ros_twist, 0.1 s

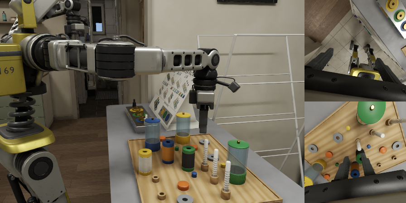R 322 -571 148, 0 0 -100, -80 -60 0, 30. L 320 180 361, 0 0 -100, 0 -100 0, 110. Base. Camera -294 -958 414, 69 68 -25, 70 -71 0

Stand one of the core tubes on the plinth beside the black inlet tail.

right_twist: {linear: {x: -0.008, y: -0.040, z: -0.054}, angular: {x: 0.00, y: 0.00, z: 0.00}}
right_gripper: {position: 0.030}
left_twist: {linear: {x: 0.000, y: 0.000, z: 0.000}, angular: {x: 0.00, y: 0.00, z: 0.00}}
left_gripper: {position: 0.110}
cmd_vel: {linear: {x: 0.000, y: 0.000}, angular: {z: 0.00}}
